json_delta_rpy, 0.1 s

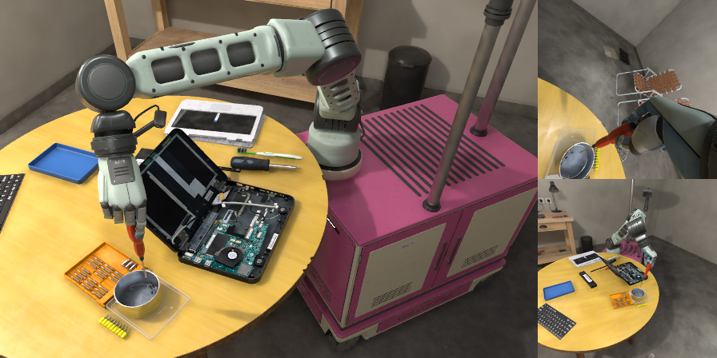R 904 325 1002, 13 -8 -99, 3 100 -7, 3, tips 14 32 104, 16 61 108, 5 34 54, -8 32 49, -18 32 45. Camera 917 862 1523, -32 -68 -66, -91 42 0

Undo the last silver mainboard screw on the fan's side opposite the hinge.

{"arm": {"position": {"x": -9.1, "y": -1.7, "z": 1.1}, "rotation": {"roll": 0.3, "pitch": 0.1, "yaw": -4.6}, "grip": 0.00}}
